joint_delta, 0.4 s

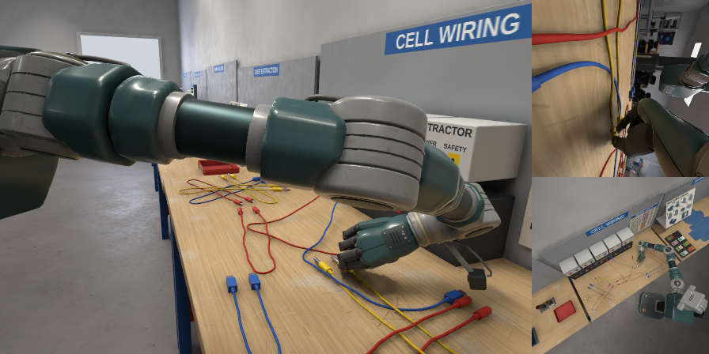R joints 68 77 -93 60 -32 103 -11, 407 -433 18, 41 67 -61, -85 52 0, 0, tips 15 36 125, 16 58 126, 6 44 74, -10 40 66, -21 39 60. Torso joints 612. Base. Camera -191 -555 339, 87 43 -25, 45 -89 1

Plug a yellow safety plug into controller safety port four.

Rt504528486i506469485m500500495r500500495l501501495
